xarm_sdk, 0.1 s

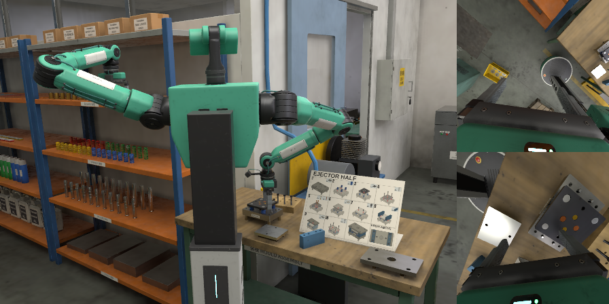R 365 -181 124, 0 1 -100, 99 16 0, 110. L 301 504 643, 0 0 -100, 0 -100 0, 110. Base. Camera -1424 -196 773, 97 11 -22, 10 -99 -4
right.set_servo_cartesian([365.0, -181.2, 123.8, 179.8, -0.5, 99.4])
right.set_gripper_position(846)
left.set_servo_cartesian([300.7, 504.3, 642.6, 179.9, 0.1, 0.0])
left.set_gripper_position(850)
base.move(0.0, 0.0, 0.0)

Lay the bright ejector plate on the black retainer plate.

right.set_servo_cartesian([340.8, -184.9, 120.3, 180.3, -0.4, 90.1])
right.set_gripper_position(850)
left.set_servo_cartesian([300.7, 504.2, 642.4, 179.9, 0.1, 0.0])
base.move(0.1, 0.2, 0.0)
